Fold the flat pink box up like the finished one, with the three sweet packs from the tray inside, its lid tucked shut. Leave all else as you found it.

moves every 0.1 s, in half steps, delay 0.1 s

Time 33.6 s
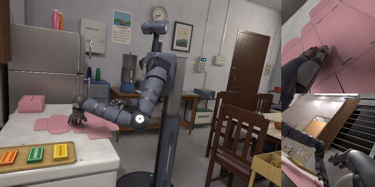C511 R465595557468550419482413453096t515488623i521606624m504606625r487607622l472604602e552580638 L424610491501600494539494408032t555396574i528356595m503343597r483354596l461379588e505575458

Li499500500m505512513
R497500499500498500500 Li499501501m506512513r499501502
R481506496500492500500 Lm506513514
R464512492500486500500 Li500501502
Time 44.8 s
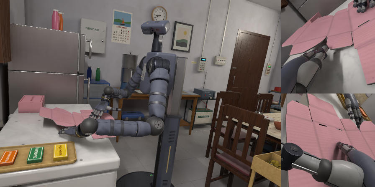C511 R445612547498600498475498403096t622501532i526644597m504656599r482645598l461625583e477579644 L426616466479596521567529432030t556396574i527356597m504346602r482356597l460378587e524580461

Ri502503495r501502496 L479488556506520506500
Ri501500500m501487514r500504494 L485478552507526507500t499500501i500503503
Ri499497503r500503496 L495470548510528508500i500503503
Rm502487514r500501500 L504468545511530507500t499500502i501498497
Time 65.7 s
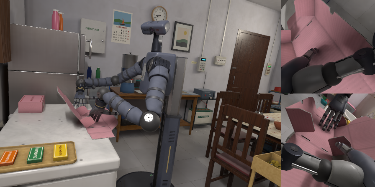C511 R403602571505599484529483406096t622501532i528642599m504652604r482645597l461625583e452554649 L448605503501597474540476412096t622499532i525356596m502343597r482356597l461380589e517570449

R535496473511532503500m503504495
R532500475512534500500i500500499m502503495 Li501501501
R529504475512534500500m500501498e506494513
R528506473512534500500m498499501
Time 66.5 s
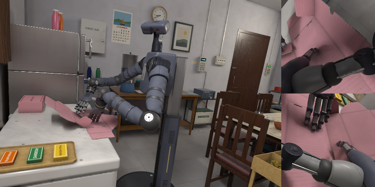C511 R417602560500600502481502402096t622501532i527643597m503653602r482645597l461625583e455554654 L448605503501597474540476412096t622499532i525356596m502343597r482356597l461380589e517570449

R474482552491474501500m501498503
R465492553490470499500m504504497
R461502551490472499500m504506493
R465502550493478500500m502505494
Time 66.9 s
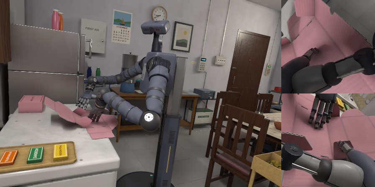C511 R413599570500600496497496400096t622501532i527643596m503649608r482645597l461625583e457551660 L448605503501597474540476412096t622499532i525356596m502343597r482356597l461380589e517570449

R489488554500484500500
R515468557504488500500
R529450550506490501500
R531442535507490500500
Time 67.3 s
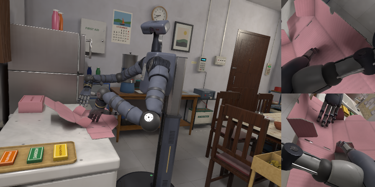C511 R410596582501600494511494401096t622501532i527643596m505653602r482645597l461625583e459547665 L448605503501597474540476412096t622499532i525356596m502343597r482356597l461380589e517570449

R533436503506488498500
R532430475504486500500 Li500500501
R531426464504484500500 Lm507504505
R530432465504486500500e470474483 Li500501501
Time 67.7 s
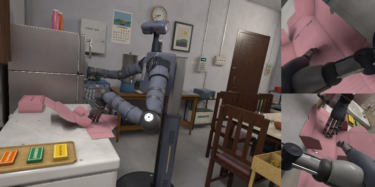C511 R418581584500600498520498402096t622501532i527643596m505653602r482645597l461625583e458542669 L448605503501597474540476412096t622499532i525356596m502343597r482356597l461380589e517570449

R518460479502492499500
R504488495
hold
R497500499500500500500
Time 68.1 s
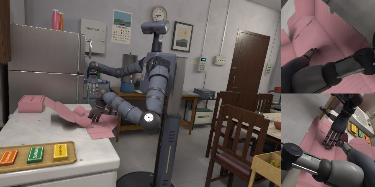C511 R422572579500600500527500404096t622501532i527643596m505653602r482645597l461625583e454538667 L448605503501597474540476412096t622499532i525356596m502343597r482356597l461380589e517570449

Rt501502501i499495506m499493507r501493507l503496505
Rt502509505i497496506m499487513r503487512l505493509
R500502500t501517509i496496505m499486512r504487512l506495506
Rt499520509i497495505m500485511r503486510l504496505
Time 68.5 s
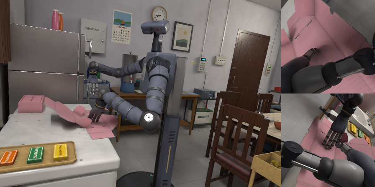C511 R422572579500600500527500404096t623506534i526640601m504647609r483638604l464621588e454538666 L448605503501597474540476412096t622499532i525356596m502343597r482356597l461380589e517570449

Rt495526512i499494506m500484510r502485509l503496505
Rt490532515i500495505m500485508r501485508l502494506
Rt487531515i500494505m500488505r501484507l502494506
Rt481530514i499491507m500492503r501487505
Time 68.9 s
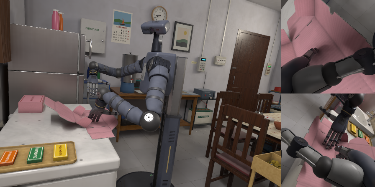C511 R422572579500600500527500404080t619536549i523634607m504627623r487620617l469615594e454538666 L448605503501597474540476412096t622499532i525356596m502343597r482356597l461380589e517570449

Rt478528512i499492506m500493502l502494505
Rt476525509i499494504m500494501l502494505
Rt479518505i499493504m500495500
Rt486510503i500494504m500495500
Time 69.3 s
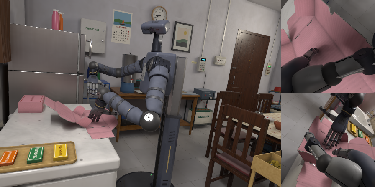C511 R422572579500600500527500404033t595572565i522625614m504616626r488607622l470607600e454538666 L448605503501597474540476412096t622499532i525356596m502343597r482356597l461380589e517570449

Rt493504502i500494504m500495500
R497502495499500503500i500494504m500495500
R496504472494498513500t499500502i499490505m500495500
R498508444487498525500t499499502i499490505
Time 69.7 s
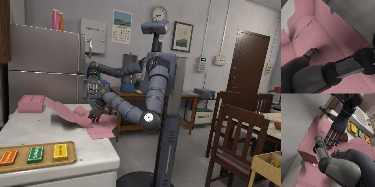C511 R422572579499600500526500404016t581582569i522617619m504610626r488607622l471603603e454538666 L448605503501597474540476412096t622499532i525356596m502343597r482356597l461380589e517570449

R501514433486498530500t499499502i499492504
R508518434486496530500t499499502
R531530448489494528500
R553542464494494525500t500499502
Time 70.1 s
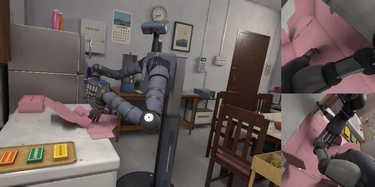C511 R422575565479597490529497404010t580581571i521606624m504607626r488607622l471603603e454543663 L448605503501597474540476412096t622499532i525356596m502343597r482356597l461380589e517570449

R566548477498494520500
R567550486500494514500t500499502
R550556492499496510500
R527562495498498508500
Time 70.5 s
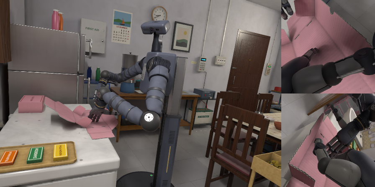C511 R435584559464592487534499406010t580580573i521604625m504607626r488607622l471603603e459550663 L448605503501597474540476412096t622499532i525356596m502343597r482356597l461380589e517570449

R511564498499500506500
R499560498499500506500
R484548493t500500499
R469534489499500498500
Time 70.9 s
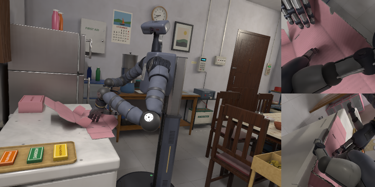C511 R438598558459590485534500406011t579580574i521604625m504607626r488607622l471603603e465556664 L448605503501597474540476412096t622499532i525356596m502343597r482356597l461380589e517570449

R464516487499498487500t500501498 Lm507504504
R466504491498498475500t499500500
R468504490497500469500
R469506489496498467500t498500501
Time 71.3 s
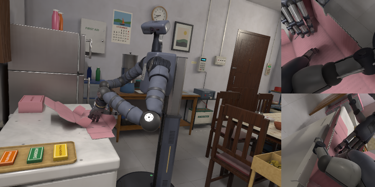C511 R433602556468593484535496406010t580580572i521604625m504607626r488607622l471603603e461556660 L448605503501597474541476412096t622499532i525356596m502343597r482356597l461380589e517570449

R474508485498496466500
R482512486499496468500t499500501
R488516489498498478500t500500502
R494520494500500488500t498501502
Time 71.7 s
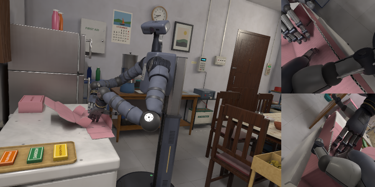C511 R429604553493598482535486407011t579580572i521604625m504607626r488607622l471603603e456556653 L448605503501597474541476412096t622499532i525356596m502343597r482356597l461380589e517570449

R493524497500500496500t495501501
R491528496500500496500t497500501 L503512498
Rt499499500 L501504502
R494514494t499499500i501503499 L500494507
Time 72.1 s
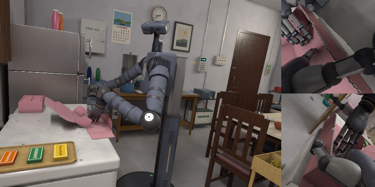C511 R428607552499598480534481408012t580578572i521604625m505607625r488607622l471603603e456558651 L448605503501596473541475412096t622499532i525357596m501343597r482356597l461380589e517570449

Ri501504498m498499500 L496486509i502500500m503503504e470510516
R496512498i501505498e492494495 L497480507495502496500
Rt497501500m497495501 L509462492508492497500
Rt497501500i501505498m497493503 L523444473520484502500
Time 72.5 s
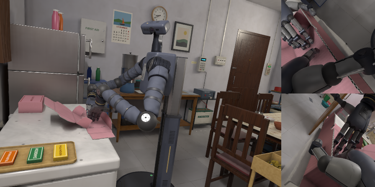C511 R428607552499598479534480408016t580577572i521606624m504609624r488607622l471603603e456558650 L448602504503596471540473412096t622499532i526357597m504348604r482356597l461380589e514571451

Rt496502500m497489503 L533440465528480506500
L535446462530478507500
Rt495505502i499497501m503496501l497500500 L538470452528482506500e604452458
Rt491507502m505495501 L542494443524486508500e619438463
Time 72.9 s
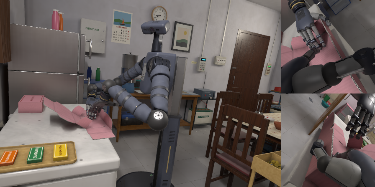C511 R428607551499598479534480408016t577578572i522609623m502608625r488607622l471603603e456558650 L455589499502600491553491416096t622499532i527357597m504349605r482356597l461380589e528565443

Rt487508501m506492501 L543512437521490511500
Rt489505501i499498501m506489502 L546526431519494512500
Rt495500501m505487502 L552536425517494513500
Rt502496500i501498500m502486502 L558544423518492514500
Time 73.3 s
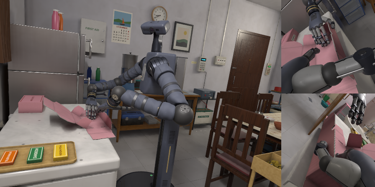C511 R428607551499598478534480408009t568583574i520606624m506608624r488607622l468601604e456558651 L464591486494599508559510420096t622499532i527357597m504349605r482356597l461380589e555556441

L566548435517490513500
Rt508497499i501501500m496500501 L576548471511486510500
Rt505497501i500493502m492500501 L581546508506482506500
Rt502498501m491501502 L582540536503478501500
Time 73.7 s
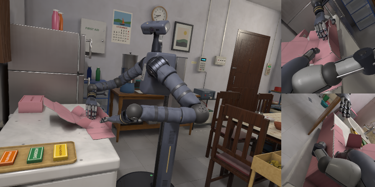C511 R428607551499598478534480408012t572579574i521605624m507606625r488607622l468601604e456558651 L479600474482596520564526428096t622499532i527357597m504349605r482356597l461380589e577557459

Rt499499500m491498502 L574536550500478500500m500498497
Rt499499500m496495502 L560536557494482502500
Rt499499499i500493502m501492501 L537532562486486504500
L493522564475492509500
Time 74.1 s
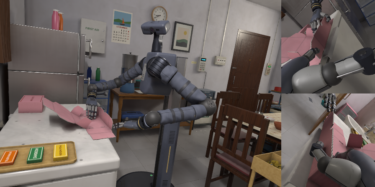C511 R428607551499598479534480408015t574577574i521603625m499609626r487606622l468601604e456558650 L495609483477596516574527439096t622499532i527357597m504349606r482356597l461380589e594553483

L463510554470498509500
L470502528483502506500e490520530
hold
hold
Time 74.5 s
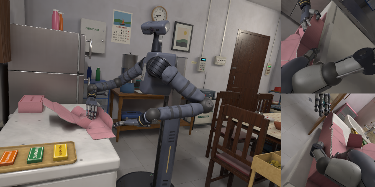C511 R428607551499598479534480408015t574576574i521603625m500608625r487606622l468602604e456558650 L492611494471596498575521437096t622499532i527357597m504350606r482356597l461380589e596555496

L482506495500496500500
L466508491498492501500e481524488
L465506477495498503500e481520470
L470506464492506505500
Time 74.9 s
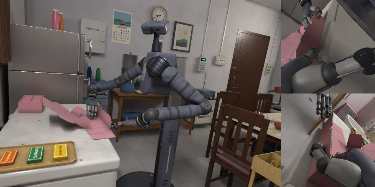C511 R428607551499598479534480408015t574575574i521603625m500608625r487606622l468602604e456558650 L488612492471596497576522439096t622499532i527357597m504350606r483356597l461380589e594558495

L468504461492508505500
L463500464492510505500
L459498469489510505500
L456496476490510506500
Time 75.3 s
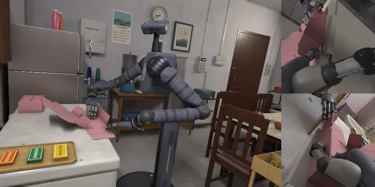C511 R428607551499598479534480408015t574575574i521603625m500608625r487606622l468602604e456558650 L481613484466594493571520433096t622499532i527357597m504350606r483356598l461380589e588562485

L453496485492508505500
L450496491492510505500
L450496499490516506500e455528469
L449494506492520505500e453524466
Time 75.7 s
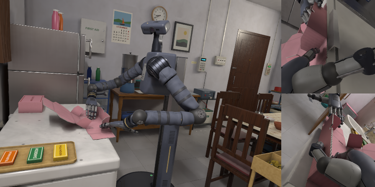C511 R428607551499598479534480408015t574575574i521603625m500608625r487606622l468602604e456558650 L471612480461592489565518426096t622499532i527357597m505350606r482356597l461380589e580567477

L450492510493524504500e447518458
L451490512492526505500
L456488520493528504500
L461484529495528503500
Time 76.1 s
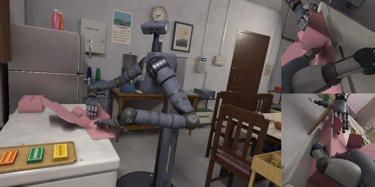C511 R428607551499598479534480408015t574575574i521603625m500608625r487606622l468602604e456558650 L460610482456589490549515414096t622499532i527357597m504350606r482356597l461380589e569571468

L467482535496528500500
L475484539497530499500
L488488541499528498500
L498494534499524498500
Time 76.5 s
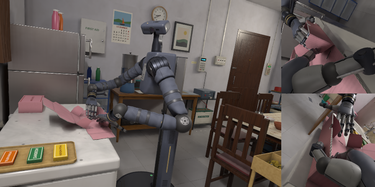C511 R428607551499598479534480408015t574575574i521603625m500608625r487606622l468602604e456558650 L453606490453588497529512405096t622499532i526358598m504350606r482356597l461380589e557573460

L510498496500514500500
L520500457502500499500e525482491
L528502440507488493500e538482500
L532506438511480488500
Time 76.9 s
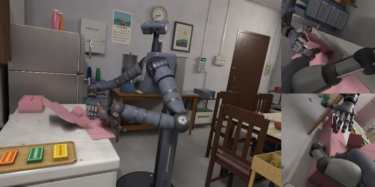C511 R428607551499598479534480408015t574575574i521603625m500608625r487606622l468602604e456558650 L455606489454589502519512403096t622499532i526357597m504350606r482356597l461380589e556570456

L538506436514476484500
L543506437515476483500
L543506433517476482500
L530508431517476482500
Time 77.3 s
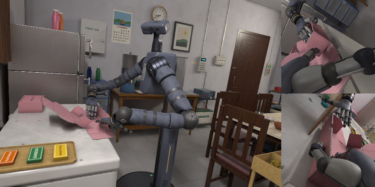C511 R428607551499598479534480408015t575575574i521603625m500608625r487606622l468602604e456558650 L464607476463593505537519409096t622499532i527357597m504350606r482356597l461380589e565566457

L483510435516478485500
L436512439516482485500
L412510439516484485500
L410512450515484486500
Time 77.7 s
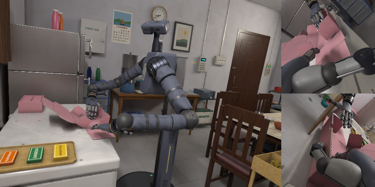C511 R428607551499598479534480408015t574575574i521603625m500607625r487606622l468602604e456558650 L462609461473595513554526420096t622499532i527357597m504350606r482356597l461380589e560566453

L415516485511486491500
L423522520508488495500
L434526546507490496500
L446524557503494498500
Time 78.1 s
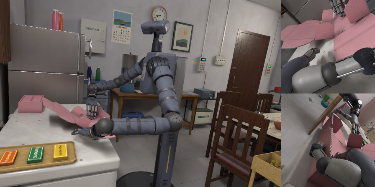C511 R428607551499598479534480408015t574575574i521603625m500607625r487606622l468602604e456558650 L444612457479596520564529429096t622499532i527357597m504350606r482356597l461380589e542569449

L470514538
L490504514501498502500
L498502501
hold
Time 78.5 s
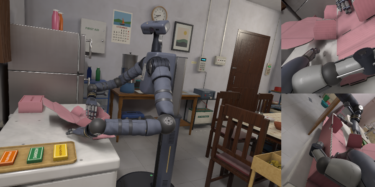C511 R428607551499598479534480408015t574575574i521603625m500607625r487606622l468602604e456558650 L436615465480596521566529431096t622499532i527357597m504350606r482356597l461380589e536573452

L496502505
L484502524500502500500
L470502547501504502500
L464498556501506502500
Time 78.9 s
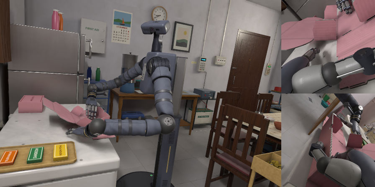C511 R428607551499598479534480408015t574575574i521603625m500607625r487606622l468602604e456558650 L435616467480596521566530431096t622499532i527357597m504350606r482356597l461380589e535573452

L470494554501508502500
L487482546504512502500
R499512506506498498500 L503470538505518504500
R498518504497496492500 L514470529509526506500
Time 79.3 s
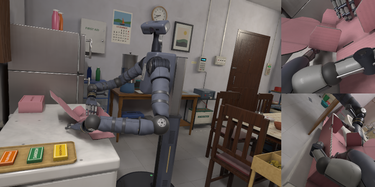C511 R428607551499598479534480408015t574575574i521603625m500607625r487606622l468602604e456558650 L430614479480595524561532427096t622499532i526357598m504350606r482356597l461380589e529576455

R495524503489492486500 L518480522509528506500
R495526503484490482500 L512490511505518504500
R495526503485492484500
R497520502494494490500
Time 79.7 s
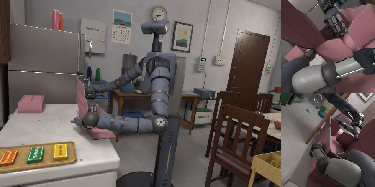C511 R427609551509594468536467413014t575575574i521603625m500606625r487606622l468602604e458562648 L433609484480593532547538420096t622499532i526357597m504350606r482356597l461380589e528575454

Rt499507499i500501500m505500500
R502514503504500500500t493508502i499499500m508501499
Rt488509502m509501498l499503499
R503512501t486507501i498498501m508499499l499504498
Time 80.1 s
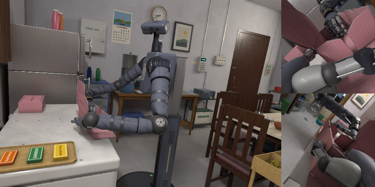C511 R427610551515592464536462415011t574580574i522604625m504607625r488606622l468602604e458563646 L433609484481593532546538420096t622499532i526357597m504350606r482356597l461380589e528575454

Rt492503501i498493502m503499500l499504498 L499502491
Rt501496500i499493502m497498501 L495502465500496500500
L499502442500494500500
Rt507494498i502499500m495499501l501497502 L519498429500490500500
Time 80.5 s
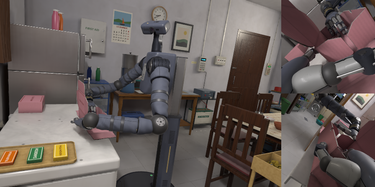C511 R427610551515592464536461415009t568582576i520605624m509607624r488606622l467606601e458563646 L433609481480593532547538420096t622499532i527357597m504349606r482356597l461380589e528575453

Rt506492499i502496501m494499501l501498501 L542492424499488498500
Rt505495500i502493503m493497502 L555486425499488498500
Rt503502499m494495503 L561484428500488500500
Rt501506498m497494502 L566486432501488502500
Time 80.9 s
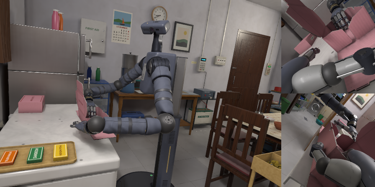C511 R427610551514592464536462415017t574574575i521604624m502608625r488606622l468602604e458563646 L441607465478593530554537425096t622499532i527357597m504349606r482356597l461380589e537570449

Rt501506497i500493502m501493501 L575486443503486501500
L585486463504486502500
L592484480505486504500
L595484493505486504500
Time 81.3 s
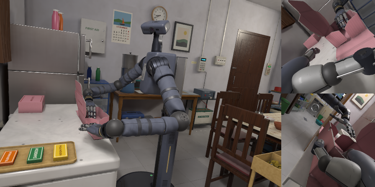C511 R427610550514592464536461415009t576580572i522602625m501606626r487606622l468601604e458563646 L458604452473592530561540432096t622499532i527357597m504349606r482356597l461380589e554567451

L596486499505486504500
L597488500508486505500
L581490501505488504500
L540494501503494501500
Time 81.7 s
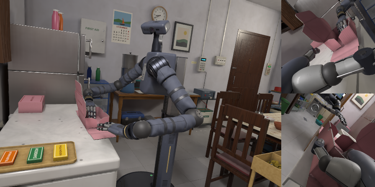C511 R427610550514592464536461415009t576580572i522602625m501606626r487606622l468601604e458563646 L479600451466589530566546441096t622499532i527357597m504349606r482356597l461380589e574565464

L507500500502498499500
hold
hold
L498500501
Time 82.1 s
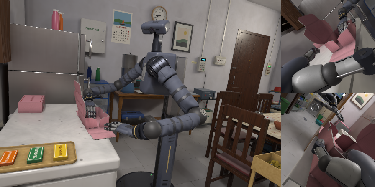C511 R427610550514592464536461415009t576581572i522602625m501606626r488606622l468601604e458563646 L485599451464588530568547443096t622499532i527357597m504349606r482356597l461380589e578564468

hold
L497500502
hold
hold
hold
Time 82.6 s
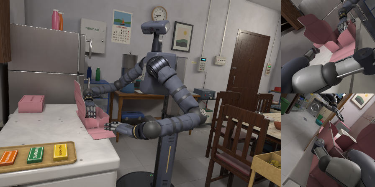C511 R427610550514592464536461415009t577580572i522602625m501606626r488606622l468602604e458563646 L485599452464588530568547443096t622499532i527357597m504349606r482356597l461380589e578564468

hold
Lt500502501
Lt493513521i499502503m500500499r501500500
Lt476527543i497507507m500508504r502503503l501499498
Lt453534554i495511509m500517506r503506504l504497496
Lt431527548i496508505m500520503r504511506l507496495
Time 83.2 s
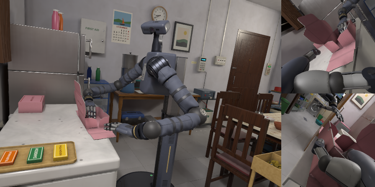C511 R427610550514592464536461415009t576581572i522602625m501606626r488606622l468602604e458563646 L485599452464588530568547443096t608516566i525362602m504355610r483357599l461380590e578564468

Lt418513531i497506503m500508497r503507503l507495495
Lt443505513i499503501m500499495l504496495
Lm500500497r501503501l502497496
hold
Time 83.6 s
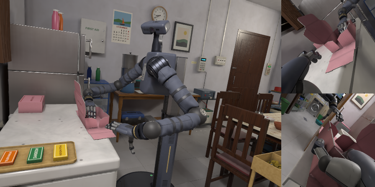C511 R427610550514592464536461415009t577580572i522602625m501606626r488606622l468602603e458563646 L485599452464588530568547443096t522537608i521370607m504367609r487366603l469376585e578564468

L505506511503500505500t495494505i500507506m500511508r501510507l502504505
L521522537512498516500t496487510i500512510m500513510r500513510l502509510
L535534559519496523500i500512510m500513510r500513510
L540538567521494527500t499491506i500512509m500513509r500512508l501510509
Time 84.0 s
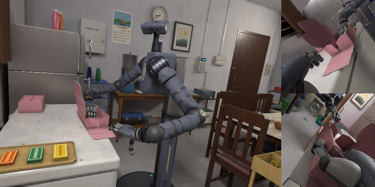C511 R427610550514592464536461415009t577580572i522602625m501606626r488606622l468602603e458563646 L487602457457583535564556447096t516528614i521378614m504379617r488378612l471382591e579566473

L539540565521494527500t500495503i500513508m500512507r500512507l501511508
L536542565521496527500t500496502i500514507m500513505r500512506l501511508
L525544558520498525500t500496502i500515505m500513502r500511504l500510507e495516553
L508548542518498522500t500494503i500512502m500511501r500510502l500509505e490514518
